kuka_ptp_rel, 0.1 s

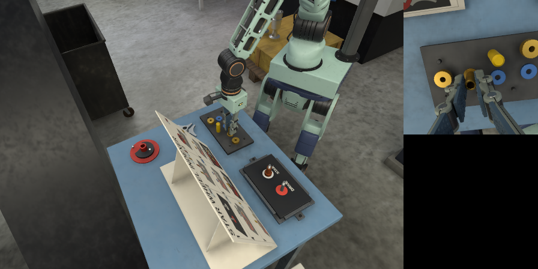R joints -6 27 -24 125 20 31 -15, 404 -98 932, 0 0 -100, -31 -95 0, 15. Torso joints 412. Base. Camera 961 246 1655, -49 -43 -76, -59 80 -7

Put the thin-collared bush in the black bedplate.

PTP_REL {A1 -0.65, A2 -1.17, A3 -0.72, A4 0.02, A5 -0.87, A6 1.05, A7 0.73}
GRIP(0.0)
